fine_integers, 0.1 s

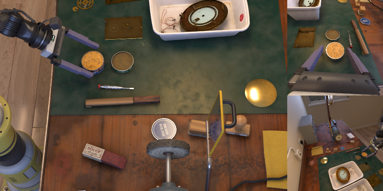R 312 151 32, 77 -9 -63, -12 -99 0, 80. Camera 515 -478 1146, -5 42 -91, 100 1 -5
31165,15107,3169,27878,-1655,13231,7952

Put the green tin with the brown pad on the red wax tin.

32228,15168,5376,28081,-1328,13202,7952
